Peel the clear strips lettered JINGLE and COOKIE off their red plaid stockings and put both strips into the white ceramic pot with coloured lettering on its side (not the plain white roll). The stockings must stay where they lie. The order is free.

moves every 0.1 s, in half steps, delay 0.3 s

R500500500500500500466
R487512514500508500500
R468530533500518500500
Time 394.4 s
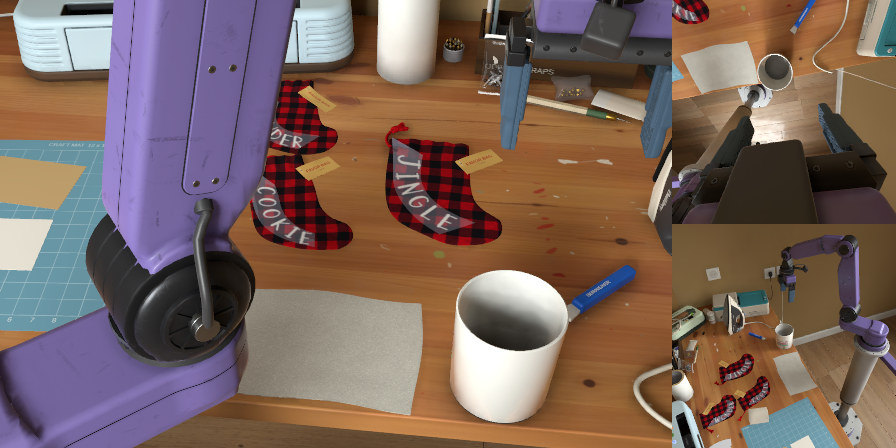C542 R550597383500600500599500489094e496517349

R452548551500524500500
R445558562500528500500
R439560567500528500500
R436562567500528500500
R438562566500528500500
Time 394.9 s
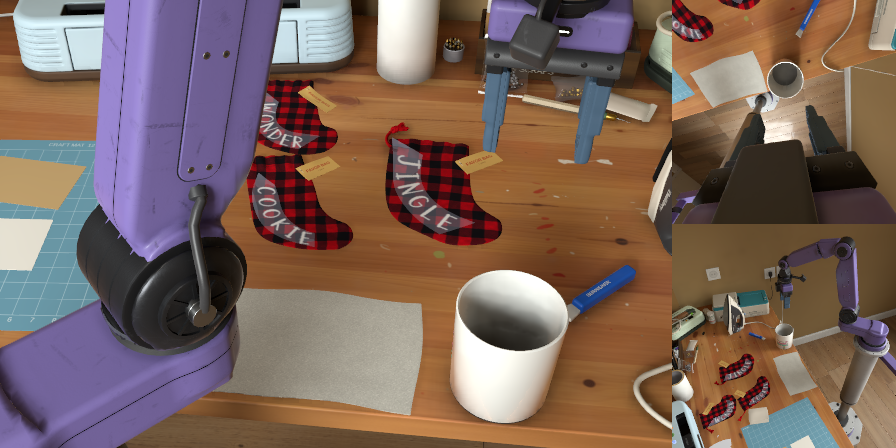C542 R541607393500600500596500472060e494518356

R439560567503526501500
R439560567503526501500
R439562567500528500500
R437562568500528500500
R439560567500528500500
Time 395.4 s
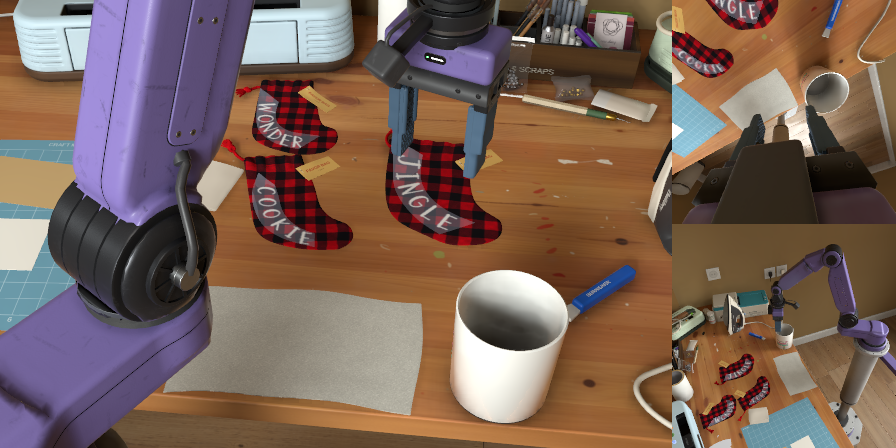C542 R524624411500600500586500449060e492522372

R439560567502528499500
R438562566503526501500
R438562566501526502500
R438562566500528500500
R439564565500528500500
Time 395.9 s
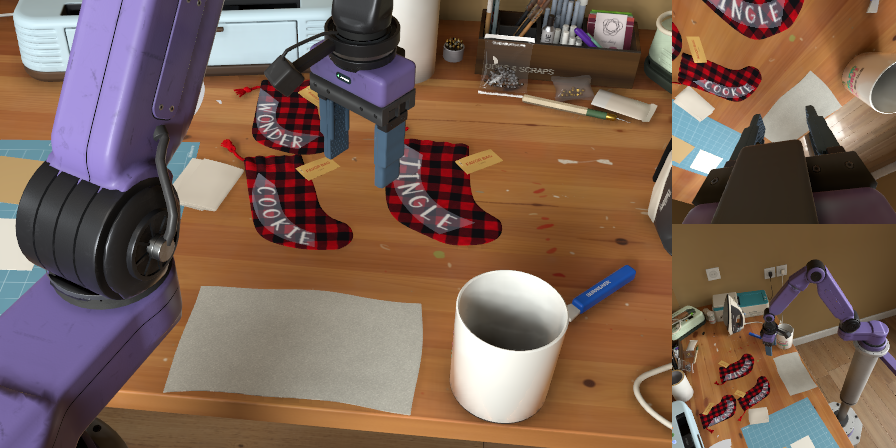C542 R505643432500600500567500426060e488531393

R443568563502526499500
R445572562502526499500
R447576558501526502500
R456570549501518502500
R467558536502508499500
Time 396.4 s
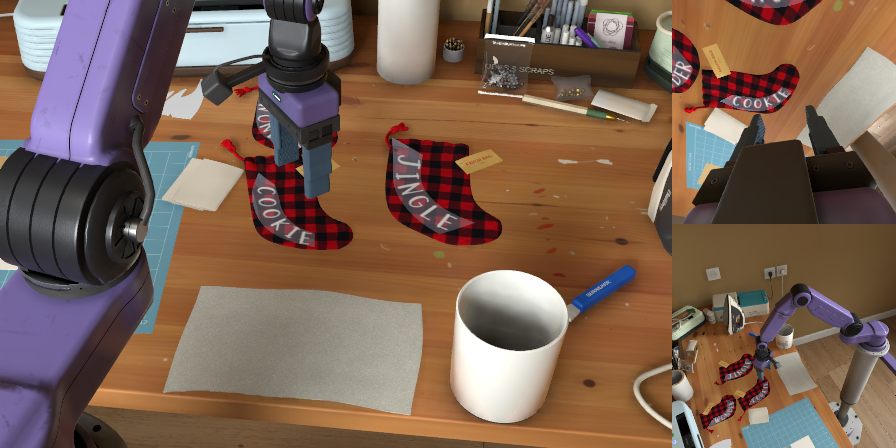C542 R489662450500600499546499411060e479547412

R480538522
R493516508
hold
hold
hold
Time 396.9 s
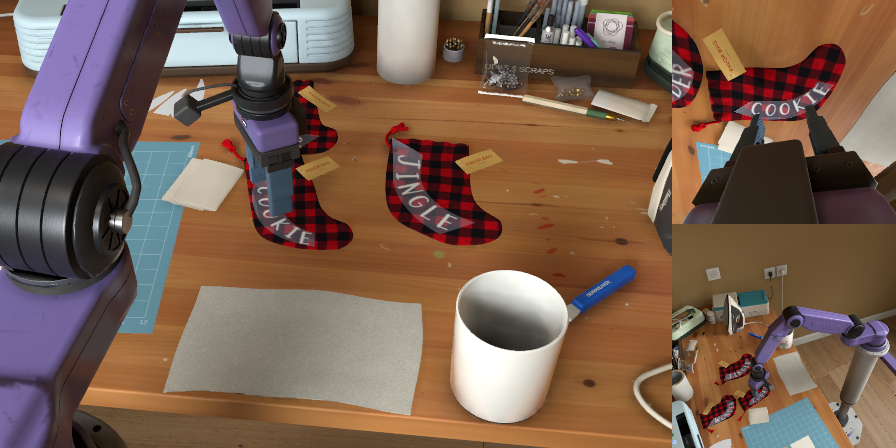C542 R483673456500600500541500409060e474560420

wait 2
R502504499
R502510499
R500512500
R500510500500498500500
R500510500
R502510499
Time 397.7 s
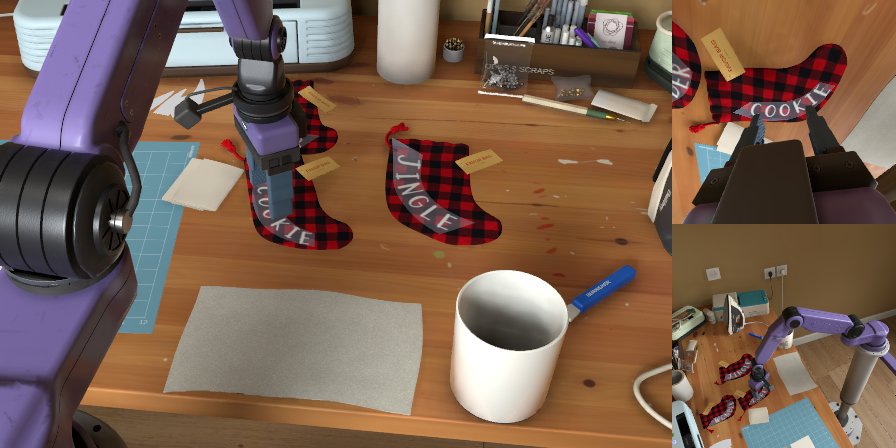C542 R483675456500600500541500409060e474561420

R502510499
R500510500
R500510500500498500500
R500510500
R500510500
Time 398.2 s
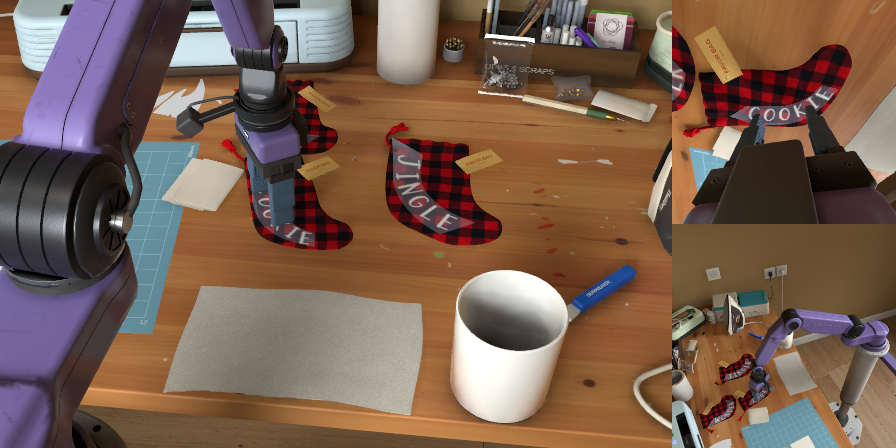C542 R483677456500600500542500409060e475563421

R500506500
R500504500
R500506500
R500506500
R500506500
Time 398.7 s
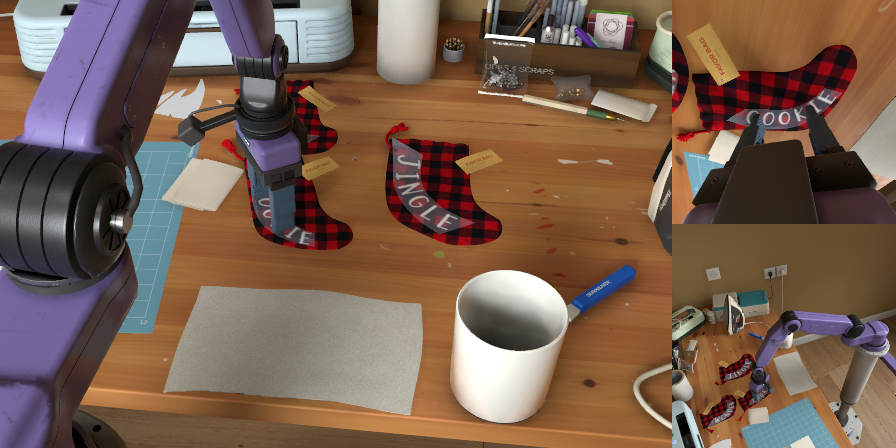C542 R483680456500600500543500410060e475565422

R500508500
R500500500
hold
hold
hold
hold
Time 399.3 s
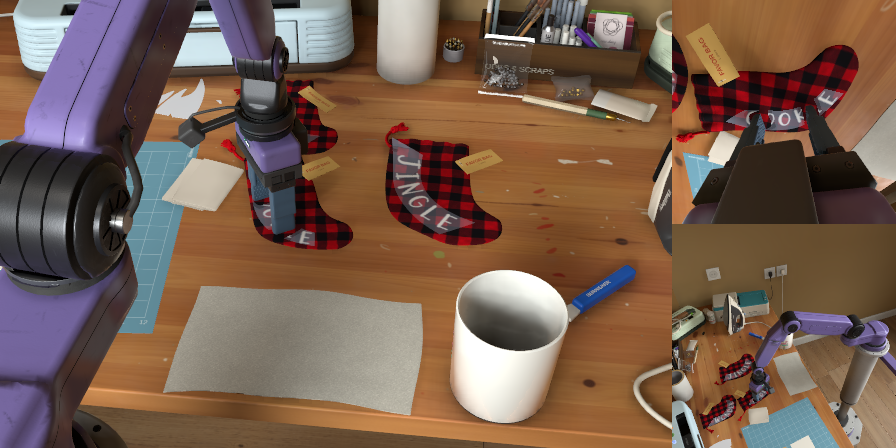C542 R483680456500600500543500410060e475565422

hold
R500500500500500500490
R500500500500500500490
R500500500500500500490
hold
R500502500500500500490
R500502500500500500490
R500500500500500500490
R500500500500500500490
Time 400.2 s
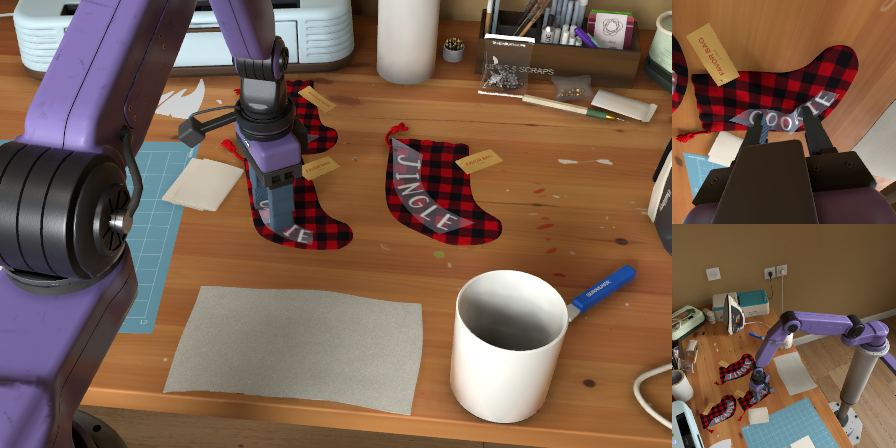C542 R483680456500600500543500409050e475565422

R500502500500500500490
R500502500500500500490
hold
R501500497500500500490
R501500497500500500490
R500502500500500500490
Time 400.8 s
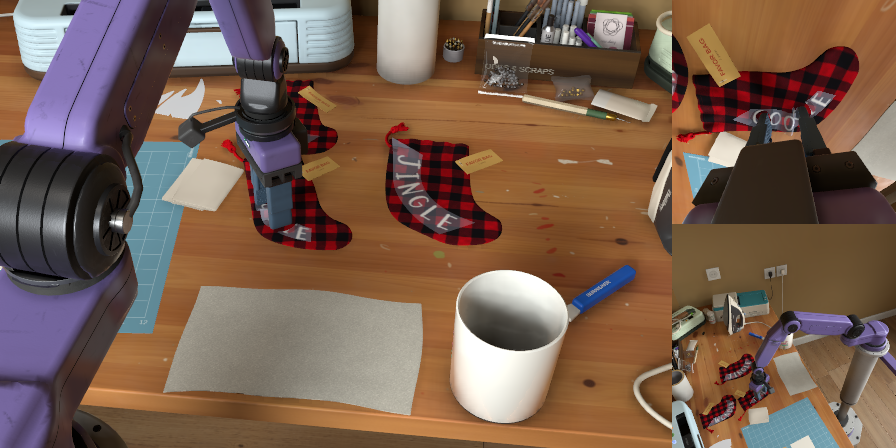C542 R483680456500600500543500410030e475565422

R501502502500500500490
R500502500500500500492
R499502498500500500494
R499504498500500500495
R499502498
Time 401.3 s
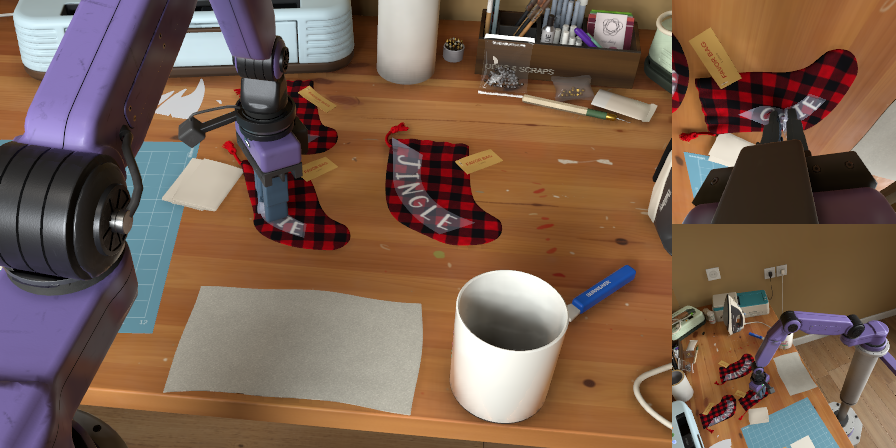C542 R483680456500600500543500410009e475565421

R501496497
R501488497
R502476499
R500466500
R500458500
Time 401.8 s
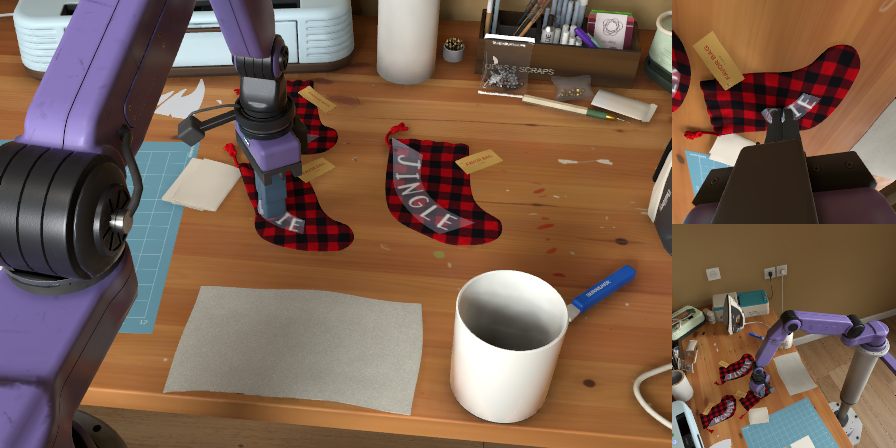C542 R483679456500600501543500410003e475564421

R500454500
R500458500
R500468500
R500484500
hold
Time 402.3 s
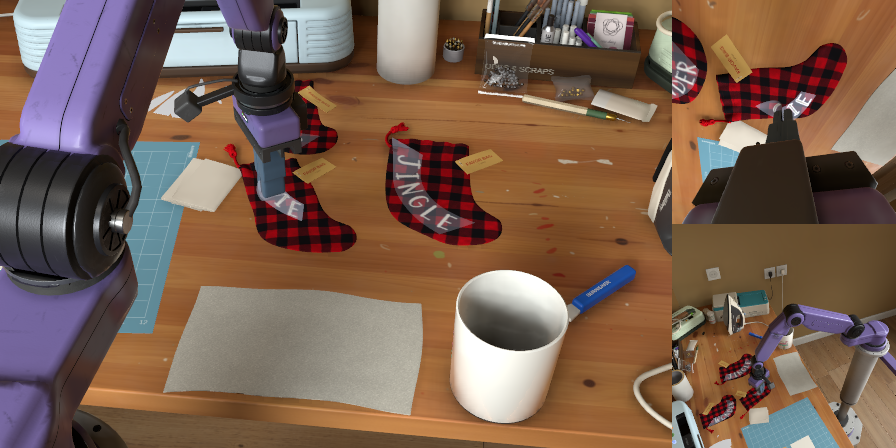C542 R483667456500600500543500410002e474555417

hold
R509476488
R522448474
R536434462
R543430454
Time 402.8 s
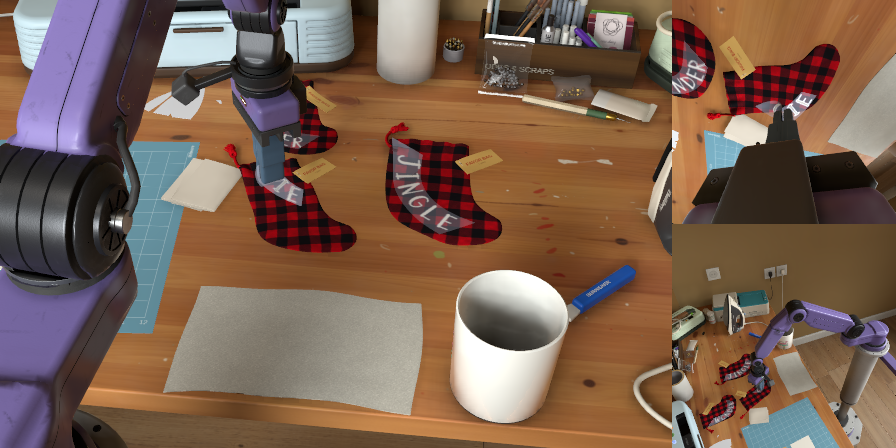C542 R483664456500600500543500410002e474552416

R551432447498500501500
R554440441
R559450436
R561458433
R565466431
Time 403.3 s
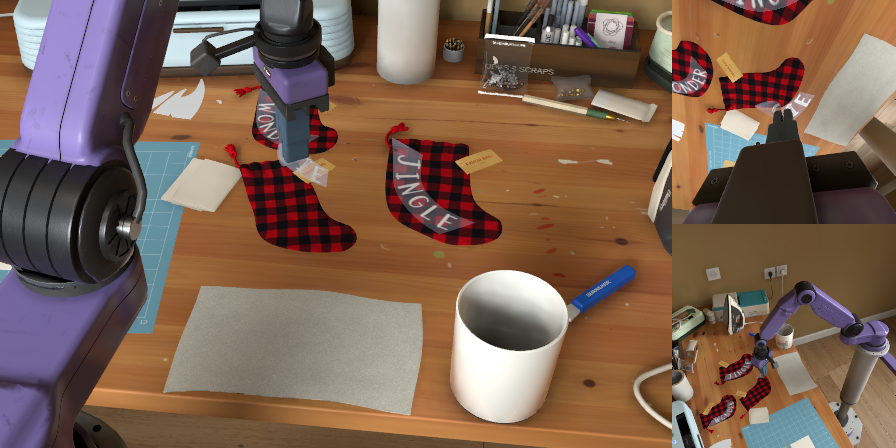C542 R495646444500600500543500410002e481536401

R566476428
R567484427
R567490427
R567496427
R569500426
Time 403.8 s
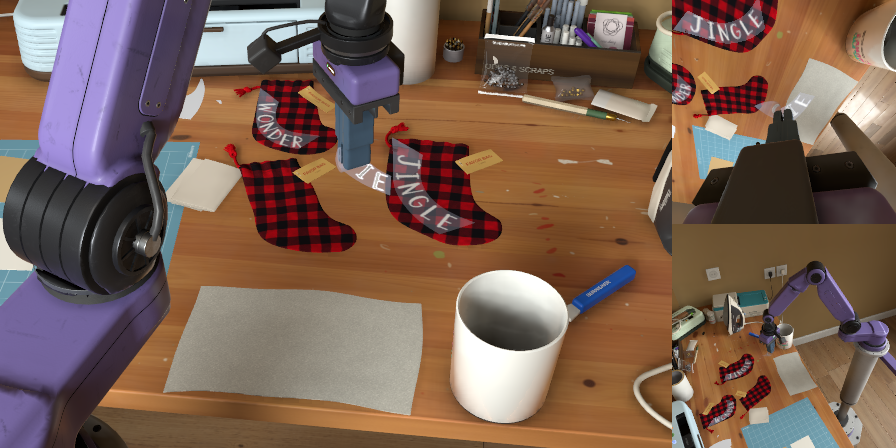C542 R512636424500600500543500410002e490528386

R569502426
R566502425
R567502427
R567502430
R554502441
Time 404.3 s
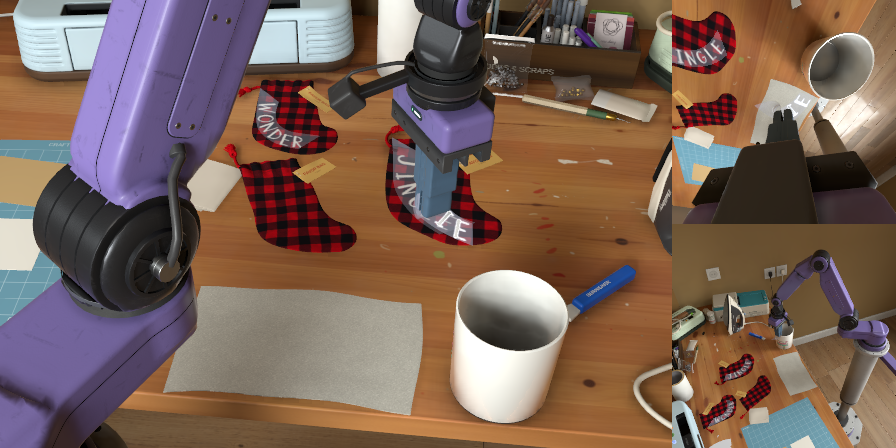C542 R531636404499600500543500410002e501526374

R540500456
R522500477
hold
hold
hold
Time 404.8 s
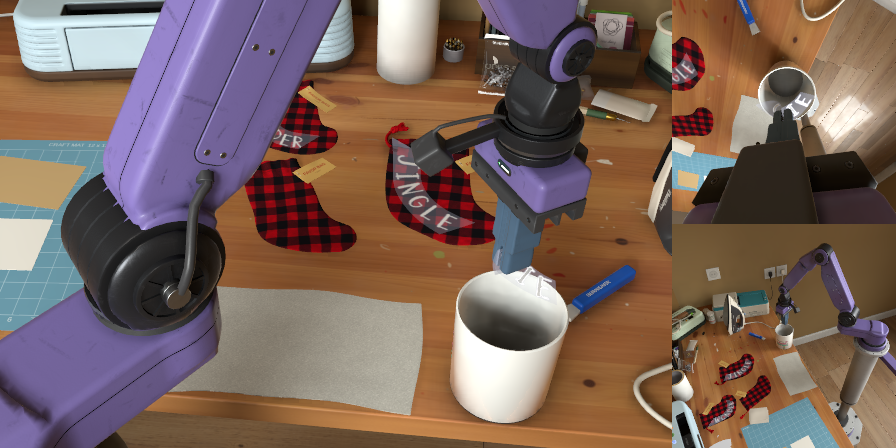C542 R545636388500600500543500410002e509526366

R500500500
R500504500
R500524500
R499544503
R499558503
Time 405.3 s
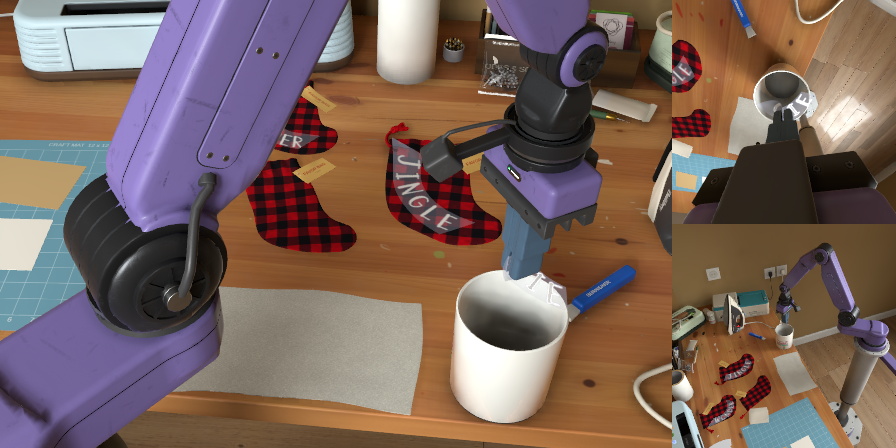C542 R545636388500600500543500410002e510527366

R499564503
R500566500
R500566500
R500568500
R500566500
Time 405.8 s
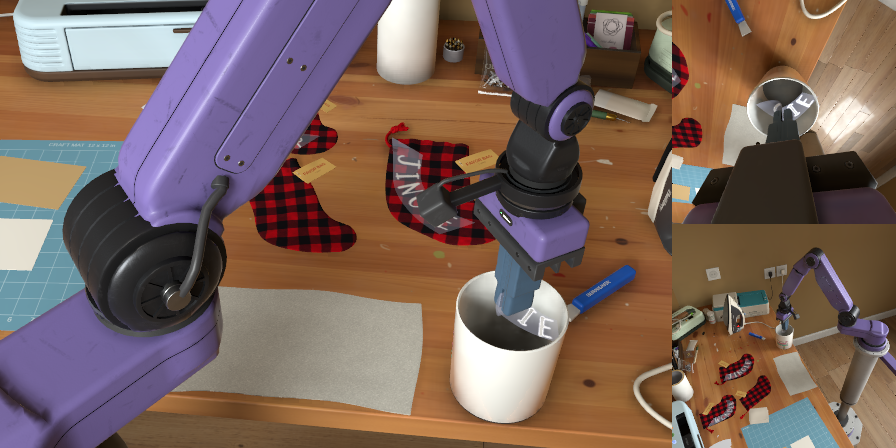C542 R545652388500600500543500410002e519535372

R500556500
R500542500
R500522500
hold
hold
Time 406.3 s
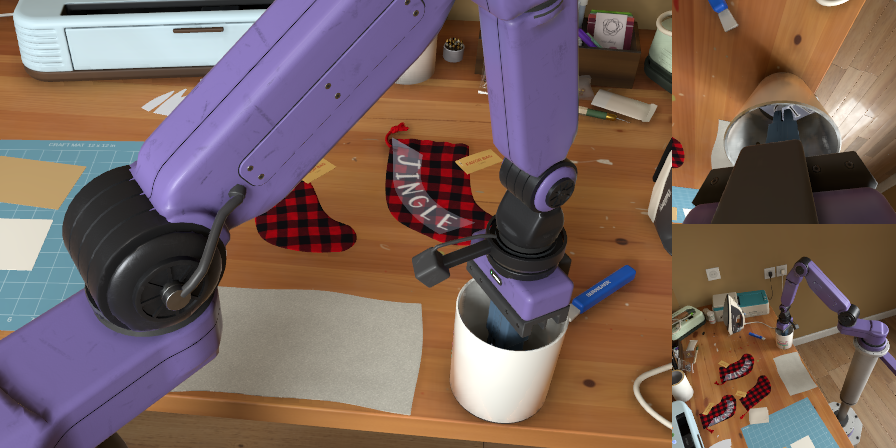C542 R545668388500600500543500410002e527547377

R500500500500500500526
hold
hold
hold
hold
hold
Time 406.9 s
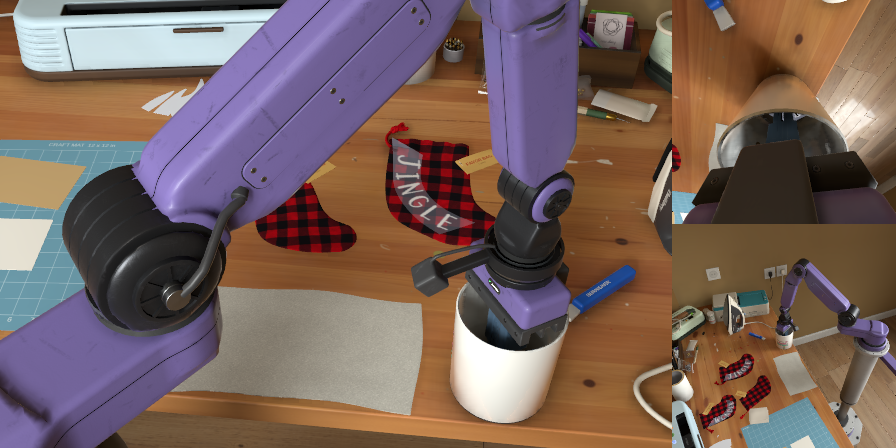C542 R545669388500600500543500410019e528548377

R500494500
R500464500
R500432500
R499410503
R498402508
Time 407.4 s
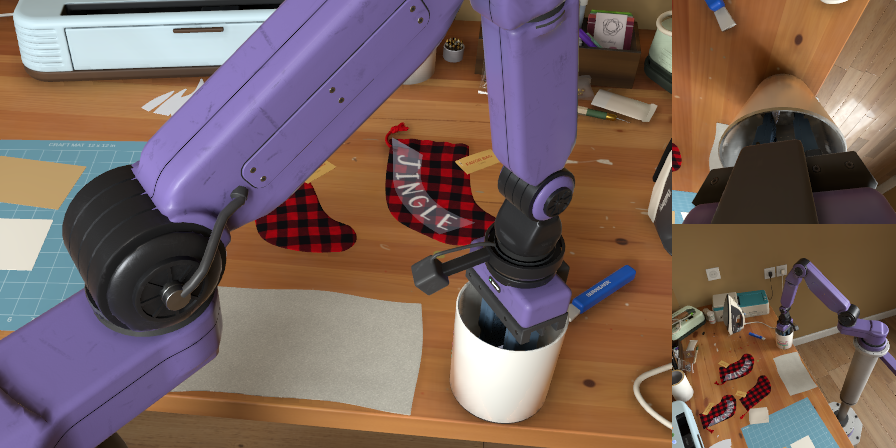C542 R545666388500600500543500410028e526545377

R491414534500502500500
R485440565500504500500
R481480590500506500500
R479514600500508500500
R478530603500508500500
